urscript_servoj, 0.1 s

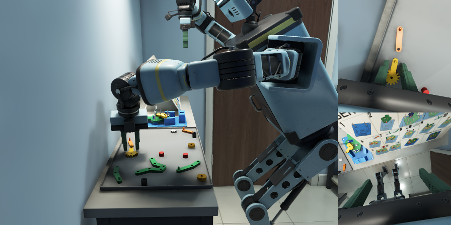R joints 158 40 -88 107 -54 105 -107, 398 -170 1145, 0 0 -100, 0 -100 0, 110. L joints 126 56 -105 81 105 -73 -58, 580 374 845, 4 -20 -98, -98 -18 0, 27. Torso joints 357. Base. Camera 406 1185 1181, 6 -96 -27, -100 -5 -3
servoj([2.7600, 0.6951, -1.5322, 1.8758, -0.9361, 1.8343, -1.8638]) # right
rq_move(0) # right
servoj([2.2027, 0.9768, -1.8403, 1.4083, 1.8364, -1.2793, -1.0111]) # left
rq_move(192) # left
set_torso([0.357])
set_base([0.000, 0.000, 0.0000])

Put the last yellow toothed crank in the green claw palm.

servoj([2.1880, 0.9730, -1.8396, 1.4043, 1.8308, -1.2660, -1.0117]) # left
set_base([0.000, 0.000, -0.0004])
